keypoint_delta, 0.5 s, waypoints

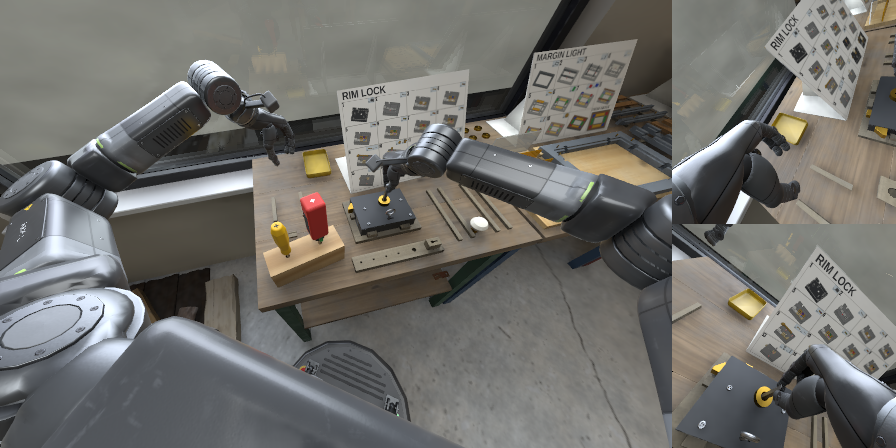R 132 445 443, -1 100 4, -18 -4 98, 0, tips 16 37 124, 16 55 126, 6 45 62, -10 43 56, -22 42 51. L -154 386 508, 8 99 -12, -40 -8 -91, 46, tips 15 -17 124, 23 -77 125, 6 -77 126, -10 -40 66, -22 -39 59. Base. Head 21 51. Camera 559, -2 81 58, 100 2 0

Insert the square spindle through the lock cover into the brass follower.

R500508500t502514495i502486494m500500500r500500500l501500500 L500500500498500496502500504t500500500i500500500m500500500r500500500l501500499 B500500500
